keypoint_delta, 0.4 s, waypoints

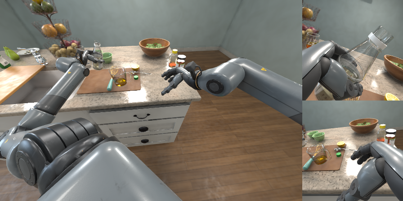R 62 280 361, -69 71 16, 14 -8 99, 88, tips 17 -6 124, 28 99 125, 6 99 125, -17 99 121. L -335 301 664, 64 48 60, 55 26 -79, 38, tips 16 -17 122, 26 -71 124, 6 -73 123, -15 -78 120. Camera 477, 0 73 68, 100 0 0

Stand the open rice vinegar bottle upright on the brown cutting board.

R500500500501499504499500496t500500500i500500500m500500500r500500500 L500518463464454576454475529t504469493i500515497m500511496r499505500
